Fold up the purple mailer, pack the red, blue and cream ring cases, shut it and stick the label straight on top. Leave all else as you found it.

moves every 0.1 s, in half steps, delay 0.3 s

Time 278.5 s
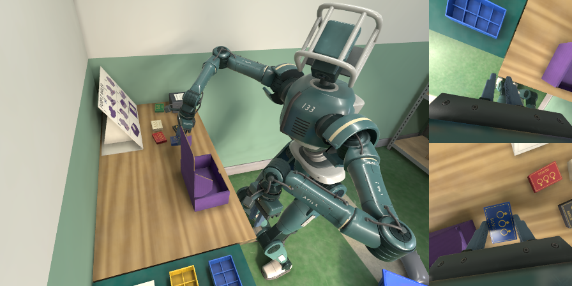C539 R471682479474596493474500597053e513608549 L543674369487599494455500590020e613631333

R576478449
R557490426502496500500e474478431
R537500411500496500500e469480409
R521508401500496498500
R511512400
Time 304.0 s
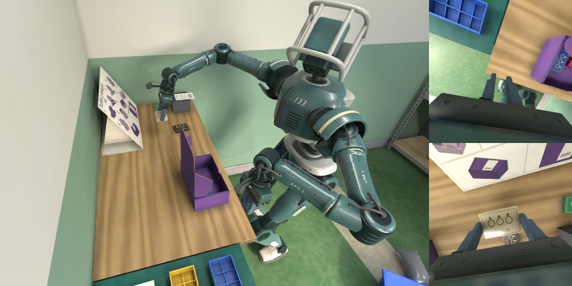C539 R442679521475597493470500595078e515611568 L539674379487599494457500590020e608632342

B498511499
hold
hold
hold
hold
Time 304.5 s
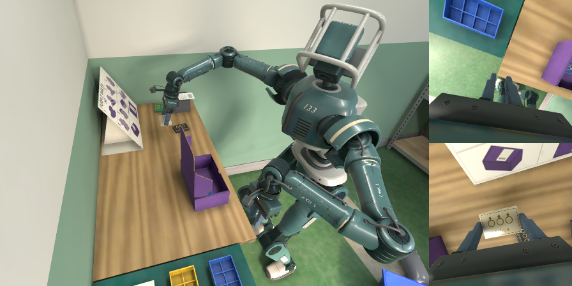C539 R447679512475597493471500596078e521611559 L543674370487599494458500591020e611632331

hold
R535494477
R570490452
R584488443500498500500
R584490443
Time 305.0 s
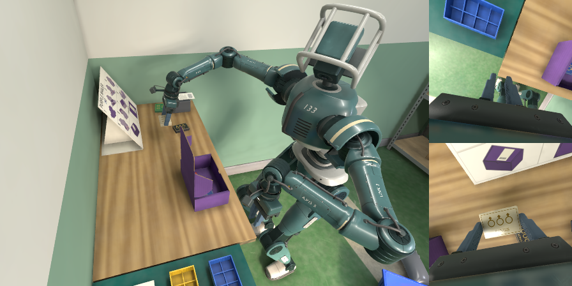C539 R447679512475597493471500596078e521611559 L543674370487599494458500591020e611632332

R584490443
R582488443
R582490443500498500500e498480490
R584490443
R582490443
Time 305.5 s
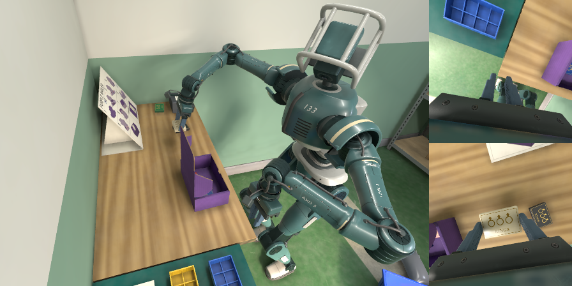C539 R471676496475597492470500596078e524608562 L543674370487599494458500591020e611632331

R578490439500498498500
R568494430
R557496418
R545500410500498500500e465482417
R531506407e469484407
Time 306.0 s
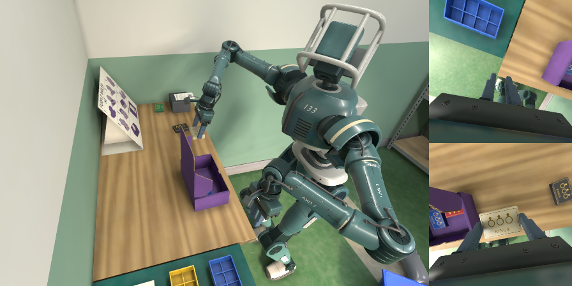C539 R491674482475597492469500595078e522604558 L543674370487599494458500591020e611632331

R519516403
R511526404498498498500
R503532406
R499532412
R500520446
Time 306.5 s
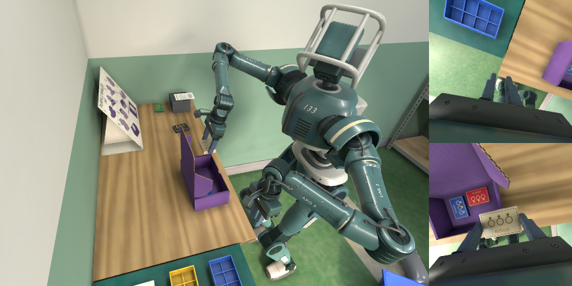C539 R502675458475597493468499595078e513601534 L543674370487599494458500591020e611632331

R499506482
hold
hold
hold
hold
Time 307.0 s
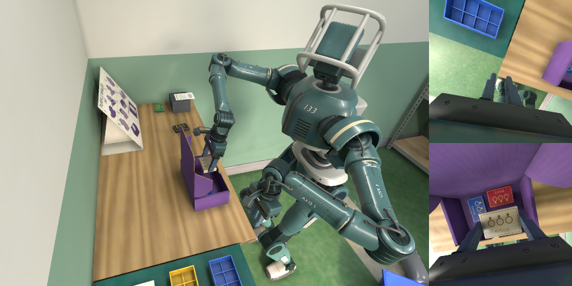C539 R502681440476597492467500595078e510605516 L543674369487599494458500591020e611632331

R498526504
R496552506500498500500
R498566504
R498568502
R500566500
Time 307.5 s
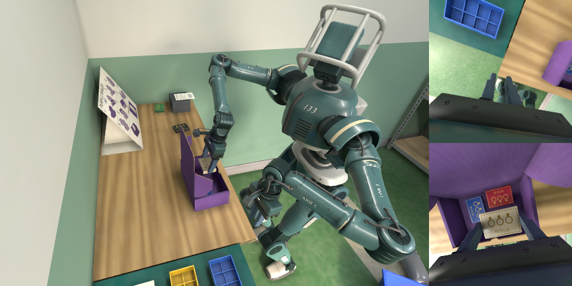C539 R502685441476597492467500594078e510606517 L543674370487599494458500591020e611632331

R500558500
R500542500e500516486
R500528500e500508492
R500514500
hold
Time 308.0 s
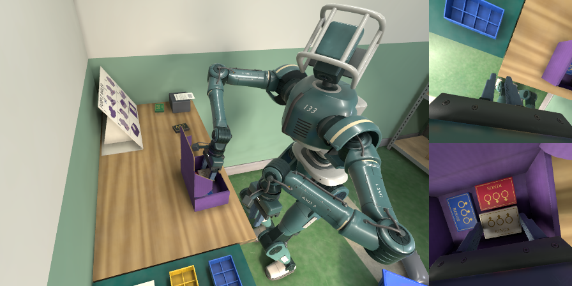C539 R502702441476597491466500594078e509616514 L543674370487599494458500591020e611632331

hold
R500500500500500500500
hold
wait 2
R500500500500500500510
R500500500500500500509
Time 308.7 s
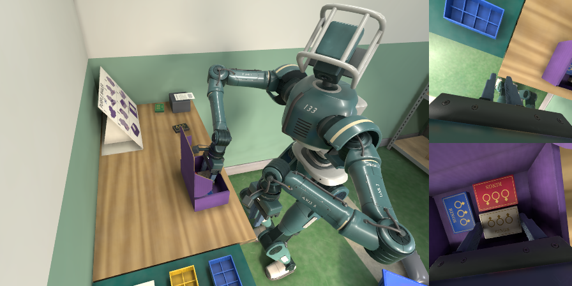C539 R502704441475597491466500594078e509617513 L543674370487599494458500591020e611632331

hold
hold
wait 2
R500478500
R500456502
R500438502
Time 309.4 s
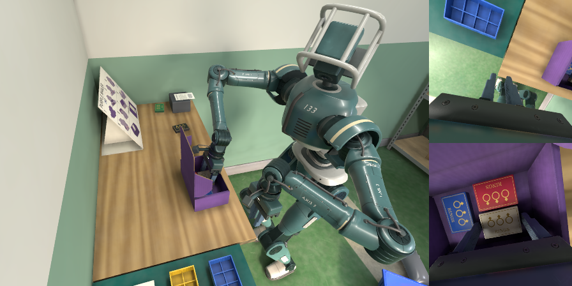C539 R502704441475597491466500594087e509617513 L543674370487599494458500591020e611632331

R500432500
R502428500
R500430500
R500456500
R500486500
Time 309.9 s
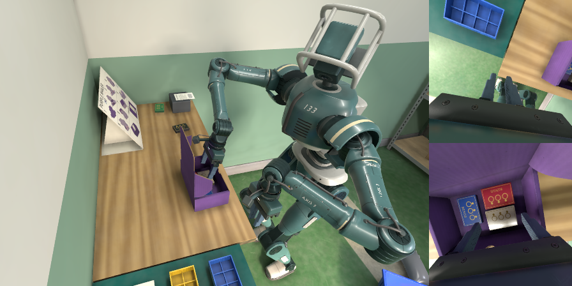C539 R502690441475596491466500594087e509610516 L543674370487599494458500591020e611632331

R500500500
hold
R498498504500500498497 L496496504500500500479
R491486528490506494500 L473476531
R482474553480514489500 L450456560500502500500
R476468567474516487500 L439446574498504502500
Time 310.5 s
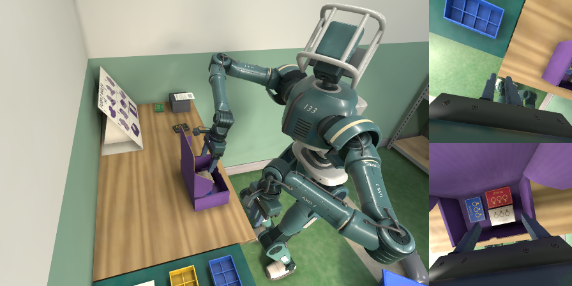C539 R502682441475597491467500594087e510605518 L543674370487599494458500591020e611632331

R476466563474516487500e524504609 L437444574e391480534
R474462551476516487500e527504591 L438444572500502500500e401452535
R467460541475516485500e529508579 L440446572500504500500e413430541
R457454532475516485500e517506539 L439446574500504502500e422428547
R453450522476516487500e520510543 L438446572e430430554
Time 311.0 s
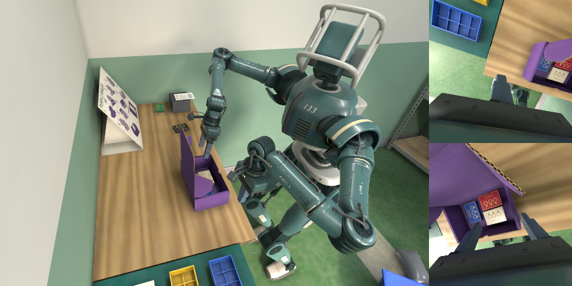C539 R497675454483596476478520596084e513606540 L530663384486599494459500591000e589631337

R451448516474516487500e517514535 L438446572500502502500e432442560
R448448514473516485500e513512528 L438446572500504502500e436454568
R446444512474514487500 L440446572500504502500e444444572
R452450512478514489500 L440448570500504502500e451444578
R470468507486510492500 L434446568
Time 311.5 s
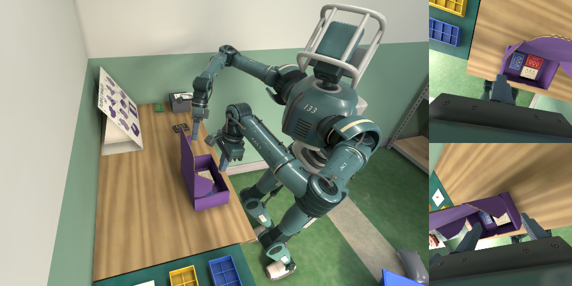C539 R486663462490589456497544590084e520609556 L514648404486599494462500592000e567613351

L428450559500502502500
L415462525500504502500
L410476495
L441490486500502502500
hold
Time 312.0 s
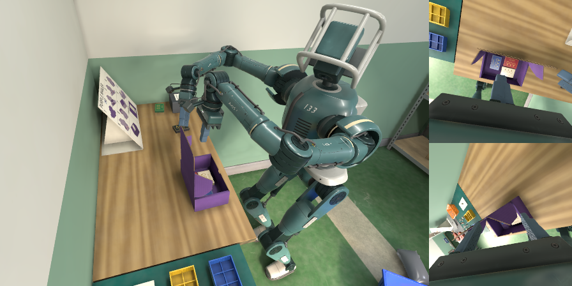C539 R476653464493582443510557581084e521610558 L496634422485599494464500593000e553601374

L498500496
hold
L498506498
L496520498
L496536498
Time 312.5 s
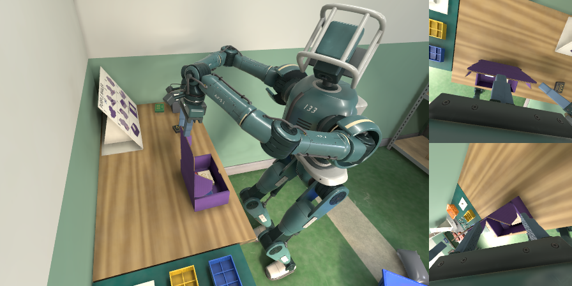C539 R476653464493582443510557581084e521610558 L483630421484599494466500594000e550599383

L500534498
L504524502
L516510505
L524512509e507498484
L526514509
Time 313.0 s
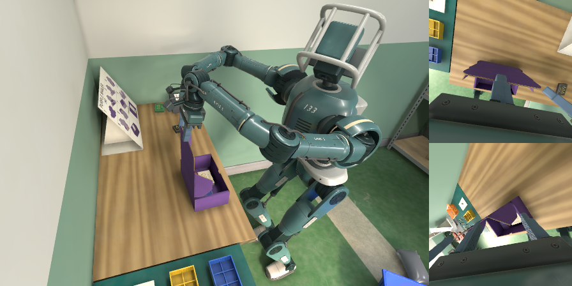C539 R476653464493582443510557581084e521610558 L483636421484598494466500594000e549602381

L526514509
L526516509
L526518509500500500500
L526520509
L526522509498500502500
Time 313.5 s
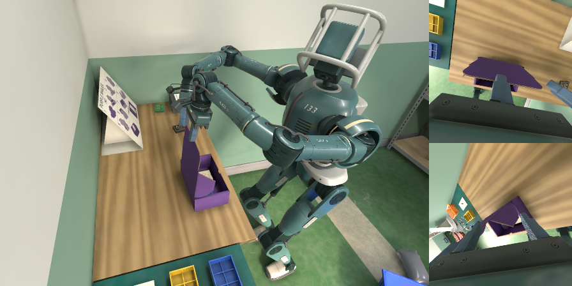C539 R476653464493582443510557581084e521610558 L489637423483598494466500594000e551602378

L524524509498500502500
L524528509498500502500
L522532507498500504500
L520538507498500504500
L516540505498500504500
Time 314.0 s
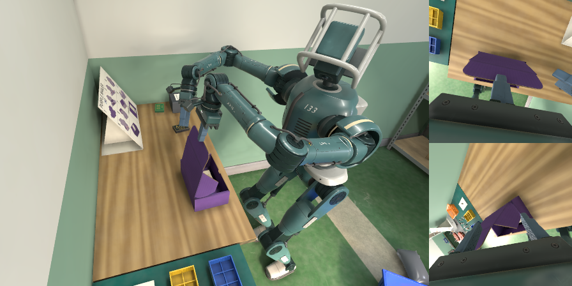C539 R476653464493582443510557581084e521610558 L496639426481598493466500594000e552603374

L512540504498502504500
L508538502
L504538502500500502500
L500540500
L496540498
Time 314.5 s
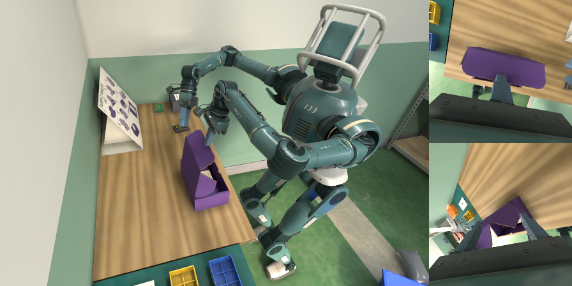C539 R476653464493582443510557581084e521610558 L502646428476597492466500594000e553606370

L492538496e498510500
L490534496
L494522498
hold
hold
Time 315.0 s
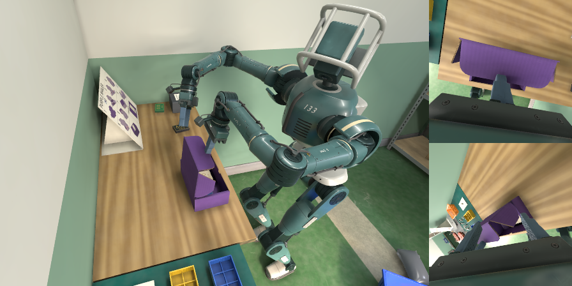C539 R476653464493582443510557581084e521610558 L502655428475597492466500594000e553610369

L500496500
L498468498500500496500
L496436494504500492500
L501424480510502496500
R500500500 L509430462516504499500
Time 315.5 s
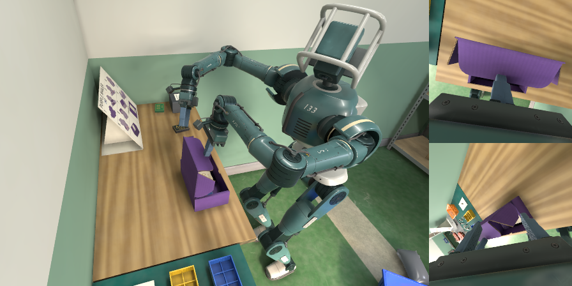C539 R476653464493582443510557581084e521610558 L501657428475597492466500594000e553611369

L520446441522504505500
L527466427524506509500
L531496417526506509500
L531518415526506507500e587542415
L527530415524506507500e593544425
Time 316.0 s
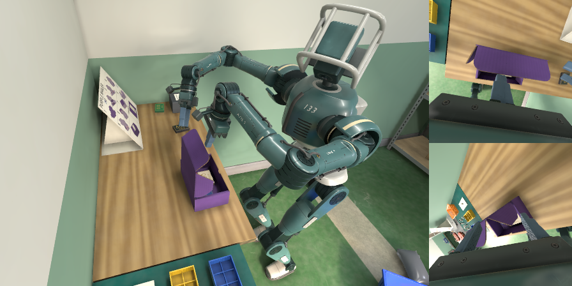C539 R476653464493582443510557581084e521610558 L503640420477597503468489594000e559607361

L523534419526506509500e600548435
L508550434528506511500
L486564450530506511500
L467576471530508509500
L456584488532508511500
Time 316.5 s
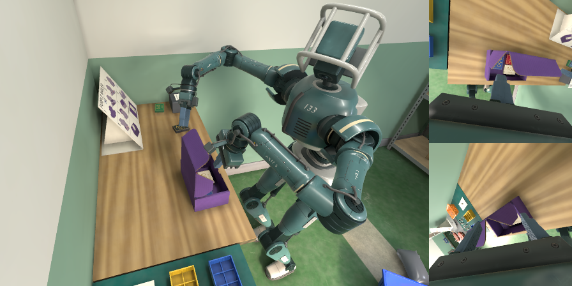C539 R476653464493582443510557581084e521610558 L511644397469591528476464590000e584619339

L450584494532506511500
L452578496528506509500
L470550497516504507500
hold
hold
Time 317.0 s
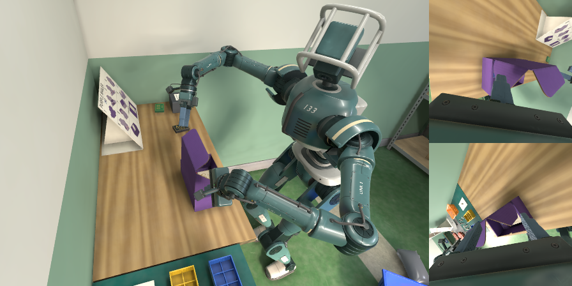C539 R476653464493582443510557581084e521610558 L502664390464575556487437576000e593634336

hold
hold
hold
hold
L500498500
hold
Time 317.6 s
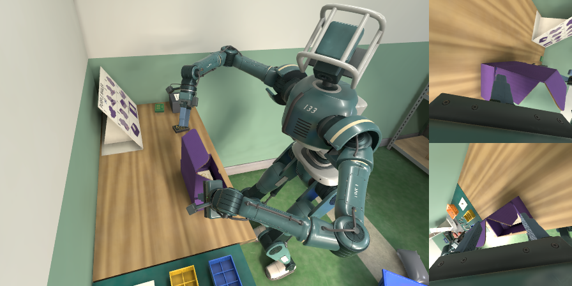C539 R476653464493582443510557581084e521610558 L498671389462569562490431572000e592639338

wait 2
R505508470500504500500 L508500514
R510516440500506500500 L517500527
R516518435500504500500 L519500531e508492496
R516514449 L515500533
R515510459 L509498538
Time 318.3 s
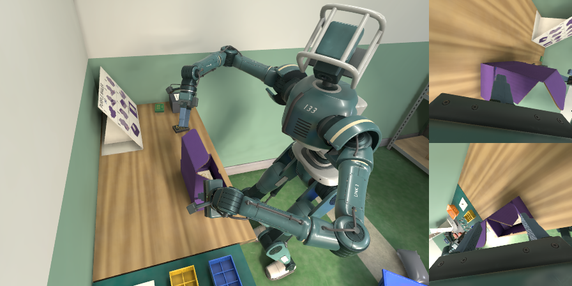C539 R476653462492582443511557581084e520610557 L499670391462569562490431572000e592639338

R513508462 L505502538
R513506464 L499500530
R511506472 L499500522
R509508484500498500500 L500500514
R510510496500494500500 L504502506
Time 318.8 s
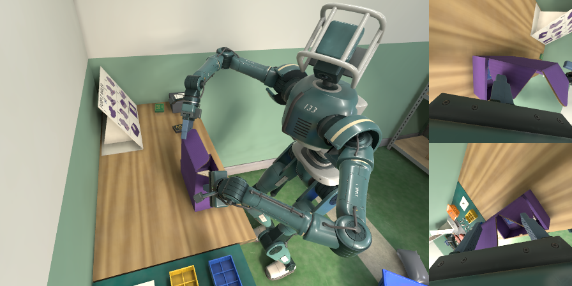C539 R480657447491582444512557581084e516609548 L502670400462569561490431572000e592638337

R518510501498488500500 L508508504
R524510505498482500500 L512512506
R528510505500480500500 L514516506
R530514505500480498500 L514518504
R530516507500482500500 L514518504
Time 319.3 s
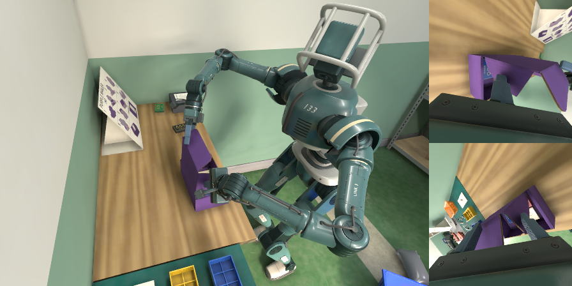C539 R484659444493582443508557582084e515610546 L503671403462569561490431572000e591639338

R530518507502482500500e502504506 L512516506
R528520507502482500500 L512514506
R528522507502484500500 L514514506
R528526507502486500500 L514516506
R526526505502486500500 L512512502500500498500
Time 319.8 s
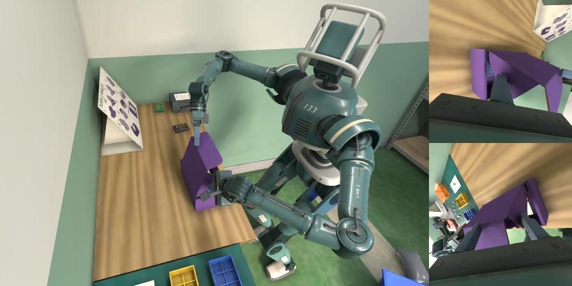C539 R492662446504582442494558581084e515613548 L507675405462569561490431572000e594640337

R524528505502484500500 L501496478500500492500
R524528505502486500500 L486478456498500486500
R522530505502488500500 L461470459495498478500
R518528505502488500500 L441474482491498468500
R510524504502492498500 L433488524489500464500e388474552
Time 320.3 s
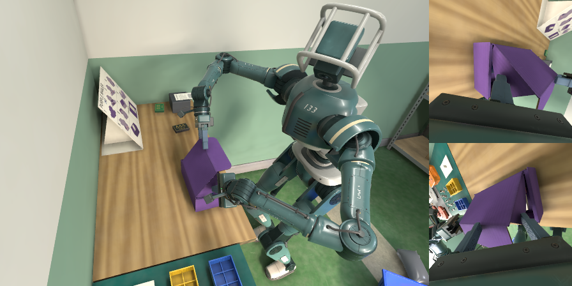C539 R499668448512581443482558579084e516616550 L510678404464570561488431572000e596640336

R506520504502494498500 L436506560487500466500
R502512502 L441516576487500470500
L447518580491500476500
L463516581494500486500
L477516579
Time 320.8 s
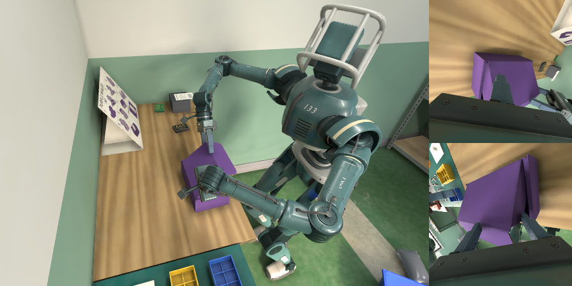C539 R504673449518581445474558577085e516620551 L496673404485582555470443577000e573635347

L492518562
L501520540e490504514
L503512520
L500504506
hold
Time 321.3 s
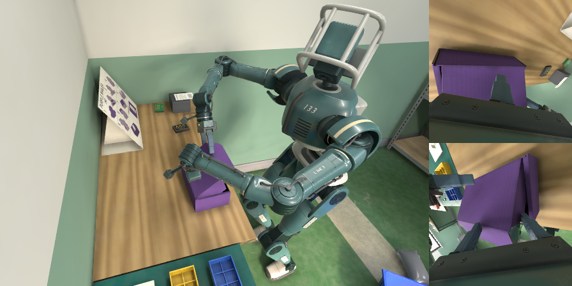C539 R504674449519582445474558577085e516620551 L487679426495586551464451580000e556635365

hold
hold
hold
R489486528502502502460 L504502500
R486466553502502502460 L506506502500498500500
R502442550502500502460e526470543
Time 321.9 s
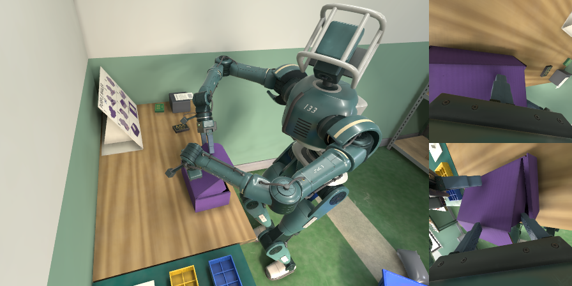C539 R504674449519582445474558577085e516620551 L487680427494586551464451579000e556635365

R525430529502500506460
R536454501509502516460
R537486477513502526460
R535506463513502530460
R533512463513502530466
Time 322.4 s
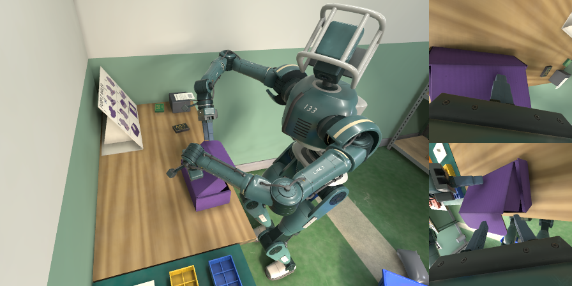C539 R504662458516583446473556578051e521614559 L488680428494586551464451579000e557635364

R533512463513502530500
R533512463515502529500
R533514461515504529500
R533518461513504530500
R527528461511506524500
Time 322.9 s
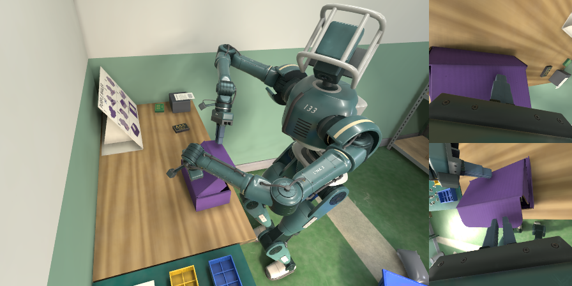C539 R514662450492590457462537585006e517605549 L488680428494586551464451579000e557635364

R517538465509506518500
R505544476504504514500e492504436
R492544488500502510500
R486540494496500508500
R482534495496500508500 L500504500
